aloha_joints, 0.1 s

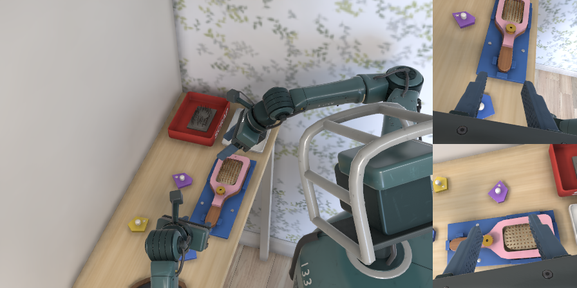R joints 61 83 -61 125 -111 59 34, 463 -318 153, 59 16 -79, 23 -97 -3, 60. L joints 45 14 -49 105 -118 75 -17, 430 -93 119, 11 -73 -68, -99 -14 -1, 45. Torso joints 368. Base. Camera 21 513 1170, 34 -59 -73, -89 -45 -4
[0.788, 0.242, -0.854, 1.841, -2.054, 1.308, -0.295, 0.41, 1.069, 1.452, -1.063, 2.188, -1.929, 1.027, 0.585, 0.55, 0.368, 0.000, 0.000, 0.000]

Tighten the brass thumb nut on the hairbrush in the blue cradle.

[0.789, 0.242, -0.854, 1.841, -2.055, 1.308, -0.295, 0.41, 1.051, 1.490, -1.067, 2.201, -1.948, 0.951, 0.545, 0.55, 0.368, 0.000, 0.000, 0.000]
